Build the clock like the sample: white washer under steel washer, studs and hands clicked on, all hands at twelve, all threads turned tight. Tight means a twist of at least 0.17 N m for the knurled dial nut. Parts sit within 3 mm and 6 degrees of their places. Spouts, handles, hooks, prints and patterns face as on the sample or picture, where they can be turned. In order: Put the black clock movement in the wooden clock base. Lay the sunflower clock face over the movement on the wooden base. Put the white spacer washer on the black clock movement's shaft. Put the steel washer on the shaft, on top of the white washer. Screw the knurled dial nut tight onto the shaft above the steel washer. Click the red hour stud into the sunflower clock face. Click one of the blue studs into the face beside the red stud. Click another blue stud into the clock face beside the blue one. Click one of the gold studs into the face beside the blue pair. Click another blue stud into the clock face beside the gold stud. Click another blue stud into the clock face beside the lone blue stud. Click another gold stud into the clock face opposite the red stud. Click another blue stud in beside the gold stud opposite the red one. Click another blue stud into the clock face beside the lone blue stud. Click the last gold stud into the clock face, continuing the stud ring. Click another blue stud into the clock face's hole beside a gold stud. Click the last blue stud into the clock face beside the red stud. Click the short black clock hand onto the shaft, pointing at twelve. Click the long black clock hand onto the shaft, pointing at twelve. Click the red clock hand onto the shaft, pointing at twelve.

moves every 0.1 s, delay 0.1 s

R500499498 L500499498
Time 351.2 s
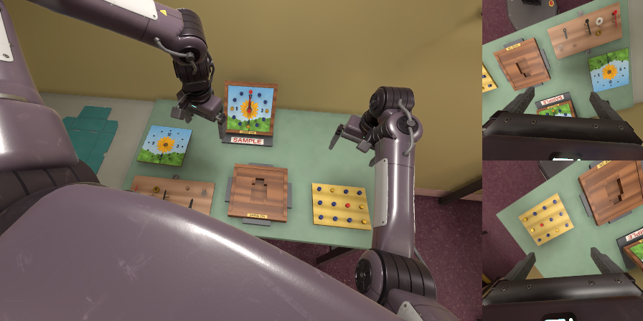C560 R580651342500600500413500549110e559608255 L472641360500600500413500549110e422524329 E529560

R501499498
R502498498500500499500
R505497499500500496500
R509496499500499494500
R512494498500499492500
R514493498500499489500
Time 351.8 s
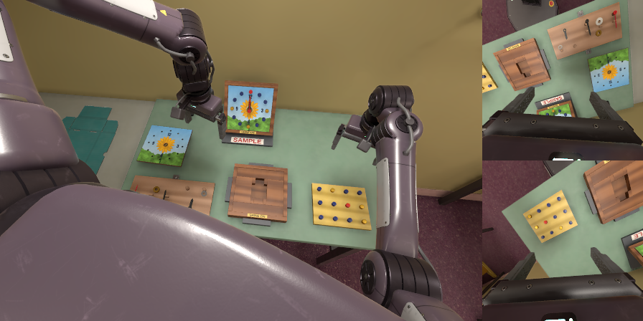C560 R583650343507600499413506549110e561608254 L472641360500600500413500549110e422524329 E529560

R516493497500499487500
R519493496500499485500
R522492495500498483500
R524493494500498482500e522492500
R525494492499498481500e523490500
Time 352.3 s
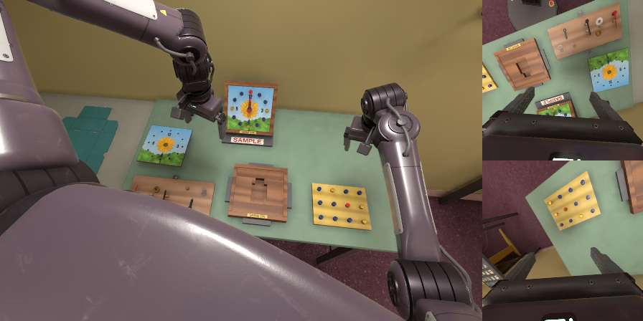C560 R594646341539592500418534546110e574606252 L472640360500600500413500549110e422524329 E529560

R526495490499497480500e526490497
R527496489500495479500e528489494
R527497489500492479500e529487494
R525498491500489481500e529484494
R520499497499484485500e528481495
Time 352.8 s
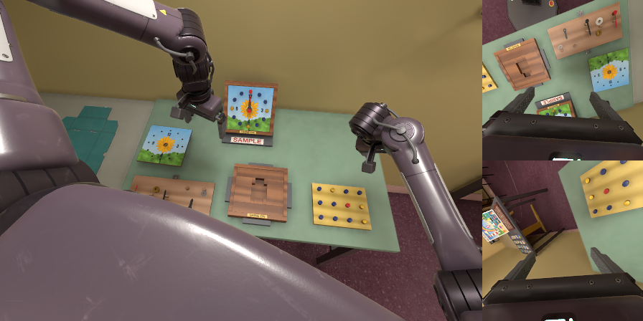C560 R607644337569573505431562538110e586602248 L472640360500600500413500549110e421524329 E529560

R510499505497477489500e527477497
R496499514495469494500e527473500
R478500520492462500500e524470503 L500499499
R463500521489458503500e519470505
R454499517487457504500e515471506
